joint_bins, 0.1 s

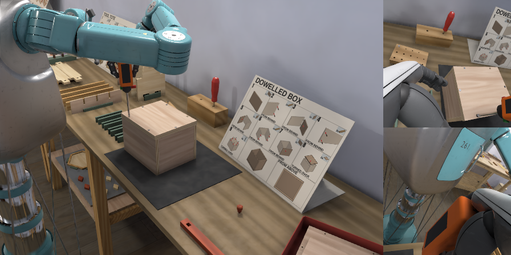R joints 64 71 -58 114 124 -92 -66, 289 -272 306, -16 -1 -99, -39 92 5, 34, tips 1 22 122, 22 68 123, 5 72 127. L joints 70 9 -75 90 81 -59 79, 370 -162 287, -62 -58 -52, -78 37 51, 96, tips 16 13 123, 21 -104 125, 4 -106 126. Torso joints 460. Base. Camera -672 -934 739, 80 35 -48, 41 -91 1

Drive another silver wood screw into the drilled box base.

128 128 128 128 128 128 128 49 128 128 128 128 128 128 128 128 128 128 128 128 128 128 128 128 255 128 128 128 128 128 128 128 128 128 128 128 128 128
